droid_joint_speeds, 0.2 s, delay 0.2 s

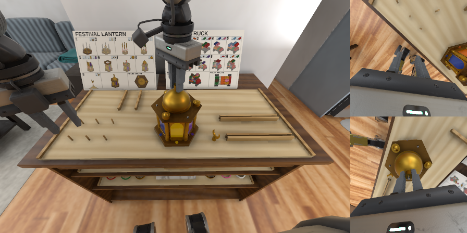R joints 125 21 -113 92 -58 81 120, 440 -68 223, 1 0 -100, 85 52 1, 17. L joints 101 58 -82 121 -76 101 -93, 358 216 194, 0 0 -100, 37 -93 0, 36. Torso joints 353. Base. Head -9 46. Camera 120 -13 427, 69 -11 -72, -16 -99 0

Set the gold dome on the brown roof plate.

[0.00, 0.00, 0.00, 0.00, 0.00, 0.00, 0.00, 0.92, 0.00, 0.00, 0.00, 0.00, 0.00, 0.00, 0.00, 0.68, 0.000, 0.000, 0.000, 0.00, 0.00, 0.00]
